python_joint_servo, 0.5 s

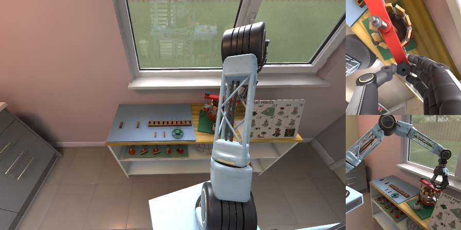R joints 22 43 -30 81 23 62 -2, 641 -502 286, 0 0 -100, 58 -82 0, 30, tips 0 -27 176, 30 19 177, 0 26 178, -30 18 177. Torso joints 507. Camera 17 180 919, 66 -19 -72, -28 -96 0
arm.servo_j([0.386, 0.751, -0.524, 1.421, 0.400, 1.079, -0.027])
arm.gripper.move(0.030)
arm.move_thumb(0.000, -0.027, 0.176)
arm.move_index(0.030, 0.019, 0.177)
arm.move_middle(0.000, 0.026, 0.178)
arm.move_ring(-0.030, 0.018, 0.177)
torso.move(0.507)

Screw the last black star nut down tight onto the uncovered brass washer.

arm.servo_j([0.276, 0.807, -0.723, 1.420, 0.559, 1.127, 0.789])
arm.gripper.move(0.015)
arm.move_thumb(0.000, -0.018, 0.173)
arm.move_index(0.030, 0.018, 0.177)
arm.move_middle(0.000, 0.017, 0.176)
